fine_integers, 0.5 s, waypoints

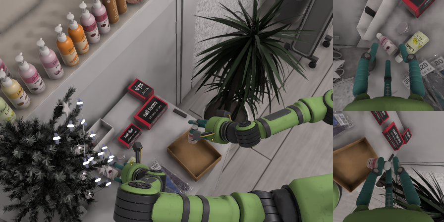R 434 293 817, 53 56 -64, 50 41 77, 25. L 352 573 732, 51 53 -67, 48 -83 -29, 56. Camera -92 440 1891, 49 -5 -87, -15 -99 -3
43359,29299,81722,10652,23865,11539,2468,35216,57347,73242,-24668,-4976,-9132,5559

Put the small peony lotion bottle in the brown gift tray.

43410,28358,81729,10740,23327,10798,1360,34995,59070,72892,-24338,-4909,-8081,5559
